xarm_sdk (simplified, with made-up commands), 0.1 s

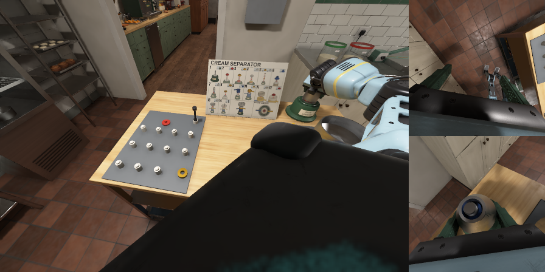R 272 -940 983, 4 -68 -74, -100 -2 -3, 71. L 472 411 1160, 0 0 -100, 0 -100 0, 110. Base. Head -40 48. Camera 140 -50 1376, 51 -43 -74, -64 -77 0
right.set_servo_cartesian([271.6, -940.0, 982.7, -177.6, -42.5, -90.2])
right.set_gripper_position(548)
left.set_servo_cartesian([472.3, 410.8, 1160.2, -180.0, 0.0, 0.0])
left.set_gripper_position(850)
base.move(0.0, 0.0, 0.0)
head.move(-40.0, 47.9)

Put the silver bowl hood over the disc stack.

right.set_servo_cartesian([273.1, -939.9, 980.7, -177.9, -42.4, -90.0])
right.set_gripper_position(472)
left.set_servo_cartesian([472.6, 410.5, 1160.4, -180.0, 0.0, 0.0])
